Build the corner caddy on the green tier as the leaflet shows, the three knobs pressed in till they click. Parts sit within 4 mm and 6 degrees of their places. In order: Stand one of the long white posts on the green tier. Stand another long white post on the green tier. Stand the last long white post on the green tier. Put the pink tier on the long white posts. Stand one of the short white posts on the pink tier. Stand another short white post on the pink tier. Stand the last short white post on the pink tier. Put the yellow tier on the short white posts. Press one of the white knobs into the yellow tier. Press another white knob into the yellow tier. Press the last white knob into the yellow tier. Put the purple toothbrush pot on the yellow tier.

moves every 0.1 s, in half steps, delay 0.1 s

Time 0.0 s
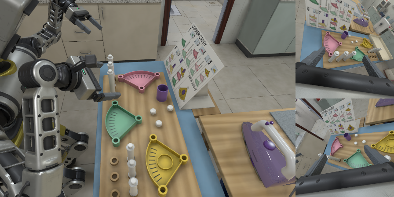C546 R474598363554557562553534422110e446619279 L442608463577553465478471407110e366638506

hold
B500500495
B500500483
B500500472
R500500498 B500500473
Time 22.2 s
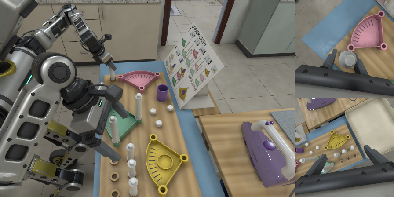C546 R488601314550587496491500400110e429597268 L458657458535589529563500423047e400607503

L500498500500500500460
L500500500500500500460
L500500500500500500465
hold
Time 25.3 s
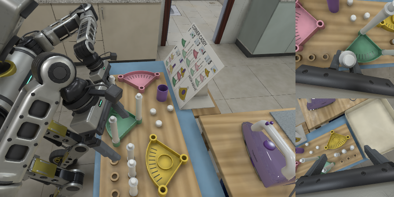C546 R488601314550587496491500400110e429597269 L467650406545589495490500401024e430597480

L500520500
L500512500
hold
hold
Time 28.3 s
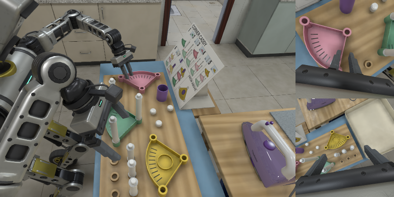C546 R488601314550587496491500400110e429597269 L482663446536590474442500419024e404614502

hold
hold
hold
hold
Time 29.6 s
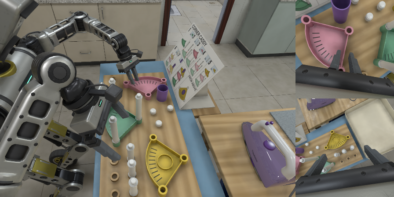C546 R488601314550587496491500400110e429597269 L490663436535590474441500419024e415613496

hold
L506516494
L513532487
L515544485500500498500
L515544487
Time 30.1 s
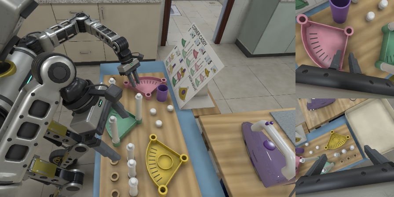C546 R488601314550587496491500400110e429597269 L492668434535590474441500419024e417614495

L510542490
L506534494
L504520498
hold
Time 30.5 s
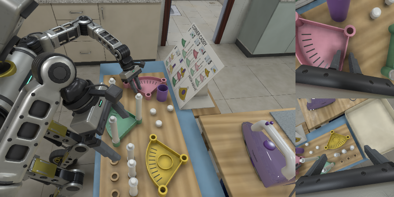C546 R488601314550587496491500400110e429597269 L494676432536590474441500419024e420617494

hold
L500498500500500500476
hold
hold
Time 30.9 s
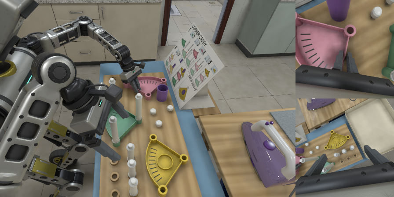C546 R488601314550587496491500400110e429597269 L494676432536590474441500419002e420618493

hold
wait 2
Re500498500 L500470498500498500500e500480500
L500438496500496500500
L505412488502488500500
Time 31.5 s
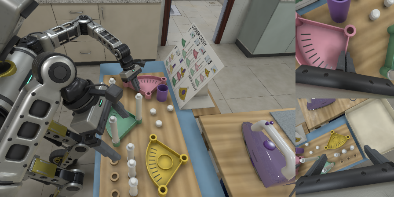C546 R488601314550587496491500400110e429597269 L494672432536589474442500418002e420616493

L507402480500478500500
L507402470500468500500
L508410466500464500500
L508418464500462500500
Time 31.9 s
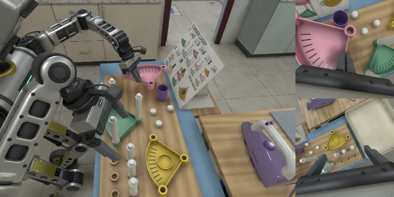C546 R488601314550587496491500400110e429597268 L495652427540590481458500409002e422608491

L506424464500462500500e528450457
L504430460502462498500e526446451
L502434458502462498500e526450447
L500440456500462500500e525452443
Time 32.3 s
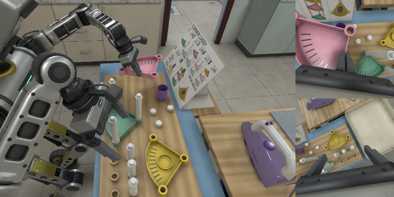C546 R488601314550587496491500400110e429597268 L496637419544590494485500401002e428598482

L496448454500462500500
L494456452500464500500
L494460450500464500500
L492468448500462500500
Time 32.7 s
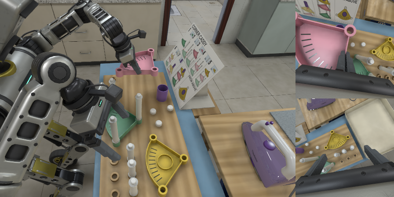C546 R488601314550587496491500400110e429597268 L495626409544590506513500401002e434588469

L489474443500462498500
L489482441500462498500
L487488441500462500500
L485494437502462500500
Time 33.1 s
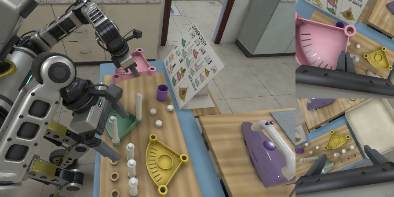C546 R488601314550587496491500400110e429597268 L493621397541590518541500409002e437582453

L483498435502464500500
L481506433500464500500
L483514433500462500500
L483520435500464500500
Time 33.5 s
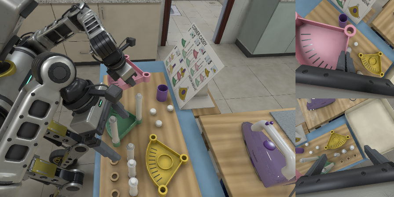C546 R488601314550587496491500400110e429597268 L490621383534590528564500423002e439580435

L483524439500468500500
L486530455500476500500
L491532472500484500500
L497522488
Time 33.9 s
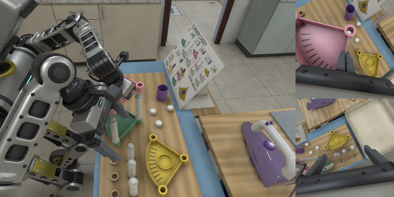C546 R488601314550587496491500400110e429597268 L487627372527590535579500439002e439584418

hold
L500500500
hold
hold
hold
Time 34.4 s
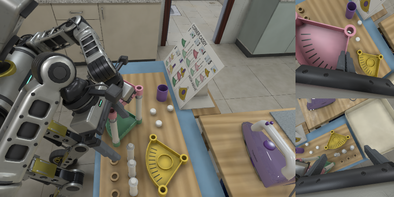C546 R488601314550587496491500400110e429597268 L487629371527590535580500440002e439585416

L500502500
L500506500502500502500
L500514500
L498518500
L498520500
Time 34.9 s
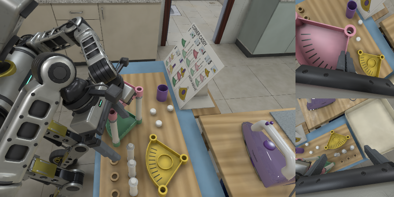C546 R488601314550587496491500400110e429597268 L487631371526590536580501440002e440586416

L500518500
L502512500
L500504500
hold
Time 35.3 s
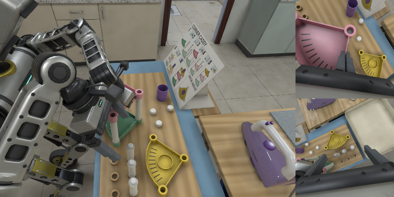C546 R488601314550587496491500400110e429597268 L487634371526590536580501440002e441588416

hold
L500500500500500500516
hold
hold
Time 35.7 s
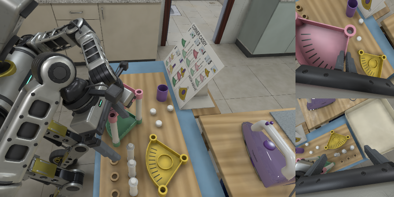C546 R488601314550587496491500400110e429597268 L486634371526589536580500440018e441588416

hold
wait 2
L496474496
L492448492
L490440496500502500500
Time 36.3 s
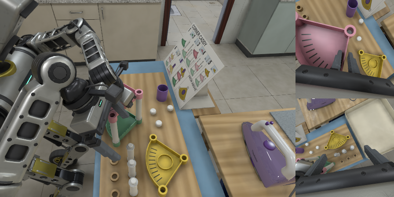C546 R488601314550587496491500400110e429597268 L486633371526590536580501440018e440587416

R500504500500498500497 L492450506500504500500e484468505
R502528504498496500500e488504489 L495466530500510500500e488462533
R502556508498492500483e481514481 L494480550500514500500e489458564
R502580510500488500500 L492492576500520500500e492462596
